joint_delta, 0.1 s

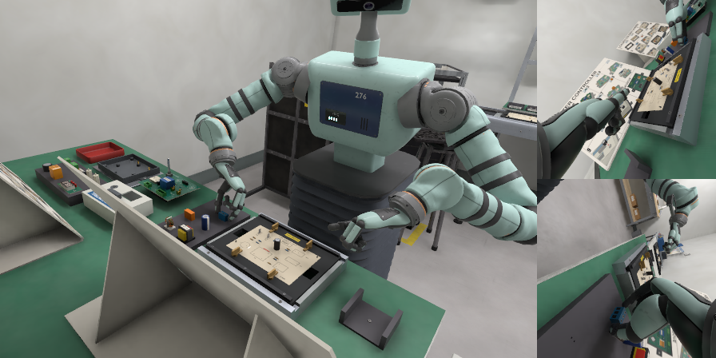R joints 49 46 -38 114 80 -72 -19, 511 -82 29, 45 0 -89, 0 100 0, 18, tips 13 18 104, 13 61 106, 5 36 63. L joints 15 50 -3 132 58 -67 27, 491 239 69, 40 -7 -91, -78 49 -39, 0, tips 54 -81 67, 19 -43 63, 4 -43 66. Torso joints 176. Camera 972 413 448, -70 -56 -43, -65 76 7

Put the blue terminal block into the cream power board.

R498500500500498501499501t500499500i500500499m500500500 L487485505507468494516500t500500500i500500500m500500500
